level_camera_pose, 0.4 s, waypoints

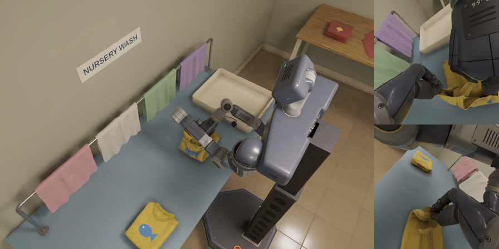R 131 1253 862, -13 99 -9, -79 -16 -60, 0, tips 14 36 125, 25 48 125, 6 50 126, -10 43 56, -22 42 51. L 32 1251 939, -3 99 -10, -32 -11 -94, 0, tips 13 -40 125, 24 -47 125, 4 -51 126, -10 -43 56, -22 -42 51. Base. Camera 2218, 2 79 61, 100 -3 0
R533813466487599491421484440000t500500500i500500500m500500500r500500500l500500500 L508813485497599490468489406000t500500500i500500500m500500500r500500500l500500500 B500500500

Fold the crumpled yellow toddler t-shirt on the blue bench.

R541816477481597486422476442000t503521492i496490496m499491495 L516816497494598482469481407000t503478492i497508497m501510495
